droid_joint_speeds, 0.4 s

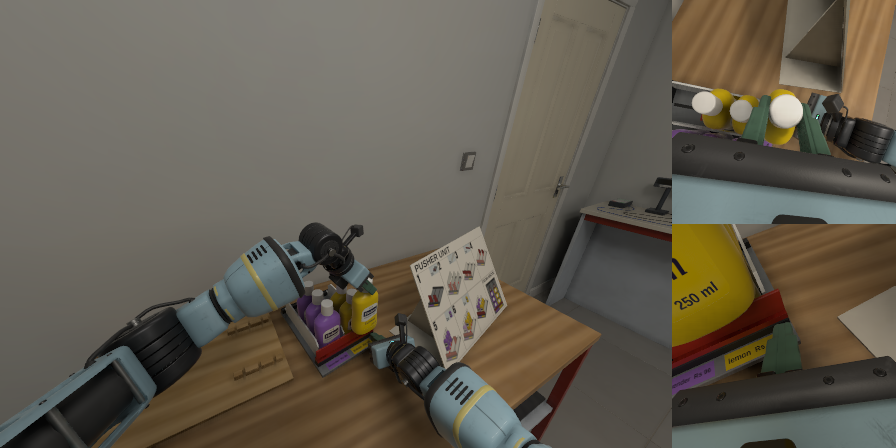R joints 77 0 -74 41 -143 13 23, 718 50 826, 72 51 -46, 57 -82 -2, 0. L joints 90 21 -56 73 -118 69 1, 691 82 1027, 49 -41 -77, -65 -76 -1, 31. Torso joints 457. Base. Head 15 22. Camera 170 24 1411, 89 24 -38, 26 -97 0

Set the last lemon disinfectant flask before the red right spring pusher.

[0.01, -0.01, -0.01, -0.02, 0.02, -0.01, -0.01, 1.00, 0.01, -0.01, 0.02, -0.30, 0.09, -0.09, -0.27, 1.00, 0.000, 0.000, 0.000, 0.000, 0.00, 0.00]
